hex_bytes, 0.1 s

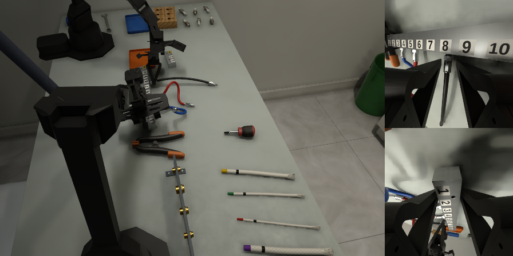R -135 650 598, 9 90 43, -97 18 -19, 30. L -135 647 775, 0 83 -55, -11 55 83, 23. Camera 672, 0 76 65, 100 0 0

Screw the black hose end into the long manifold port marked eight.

8008008008008008009C28047CB7D76777F079EA6D
